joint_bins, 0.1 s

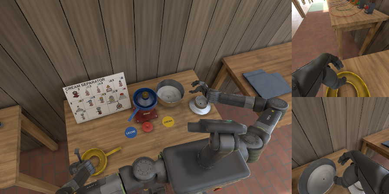R joints 67 62 -88 116 20 -56 132, 519 -230 991, 42 49 -76, 76 -64 0, 44, tips 15 17 124, 24 76 125, 6 76 125, -10 41 66, -21 39 59. L joints 80 102 -134 113 14 -47 172, 234 576 842, 51 -11 -86, 18 -96 22, 30, tips 15 -24 124, 23 -69 125, 6 -69 125, -10 -41 66, -22 -39 60. Torso joints 382. Base. Camera -133 263 2040, 52 -14 -84, -23 -97 1

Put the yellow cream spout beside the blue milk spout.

128 128 128 128 128 128 128 117 128 128 128 128 128 128 128 128 128 128 128 128 128 128 128 138 130 117 125 126 129 128 78 128 128 128 128 128 128 128 128 128 128 128 128 128 128 128 127 128 128 128
